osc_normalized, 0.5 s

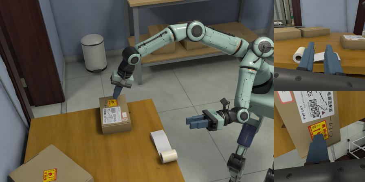R 407 -646 88, 26 -30 -92, 60 -69 40, 0. L 408 -259 95, 75 -65 10, -63 -76 -18, 25. Camera 1183 48 875, -65 -47 -60, -55 83 -6

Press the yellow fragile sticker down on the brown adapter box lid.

[-0.189, 0.217, 0.422, -0.125, -0.109, 0.003, 0.15, 0.000, 0.000, 0.000, 0.000, 0.000, 0.000, 0.47]
